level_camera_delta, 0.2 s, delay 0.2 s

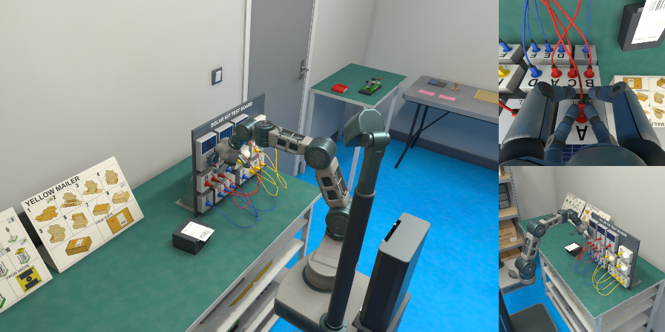R -100 932 1479, -47 82 33, -88 -41 -26, 27, tips 0 -28 158, 28 0 158, 0 18 158, -18 0 158. Base. Camera 1214, 2 53 85, 100 -4 0

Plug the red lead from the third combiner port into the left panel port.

R492494504506500509485t500500500i500500500m500488495r514500494 B500500500
